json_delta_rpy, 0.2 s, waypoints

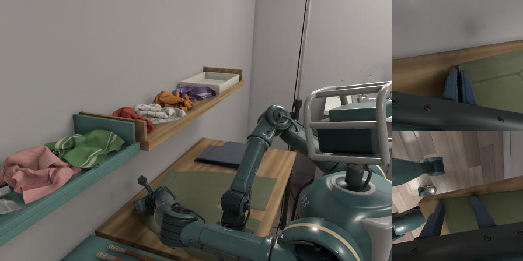R 297 101 815, 0 1 -100, 98 19 0, 49. L 731 28 819, 79 -25 -56, -29 -96 0, 5. Base. Camera -49 805 1509, 53 -78 -33, -83 -56 1

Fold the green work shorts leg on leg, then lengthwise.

{"right": {"position": {"x": 1.7, "y": 1.1, "z": -4.0}, "rotation": {"roll": 0.0, "pitch": 0.0, "yaw": 1.0}, "grip": 0.35}, "left": {"position": {"x": -0.3, "y": -0.3, "z": -0.8}, "rotation": {"roll": 0.0, "pitch": 0.1, "yaw": -0.1}, "grip": 0.02}, "base": {"forward": 0.3, "left": -0.2, "turn_left": 0.0}}
